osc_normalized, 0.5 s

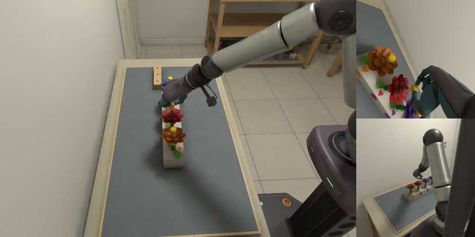R 604 -259 197, 11 -39 -91, 96 26 0, 7, tips 17 31 107, 18 62 108, 7 45 63, -10 43 56, -22 42 51. Base. Camera 630 415 819, -5 -69 -72, -100 6 2

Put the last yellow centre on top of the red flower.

[-0.005, 0.003, -0.065, 0.000, 0.000, 0.000, 1.00, 0.000, 0.000, 0.000, 0.000, 0.000, 0.000, 0.000, 0.000, 0.000, 0.000, 0.000, 0.000, 0.000, 0.000, 0.000, 0.000, 0.000, 0.000]
